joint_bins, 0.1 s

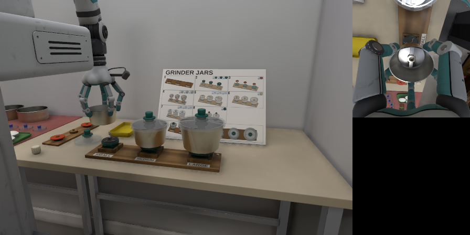R joints -10 31 130 -1 19 -119, 444 64 162, 1 0 -100, -64 77 -1, 91, tips 0 -53 146, 51 -17 146, 32 44 146, -32 43 146, -50 -16 146. Torso joints 834. Base. Camera -237 -368 346, 93 23 -27, 24 -97 -1

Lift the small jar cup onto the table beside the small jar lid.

121 129 129 128 126 135 123 128 128 128 128 128 128 128 128 128 128 128 128 128 128 128 128 128 128 128
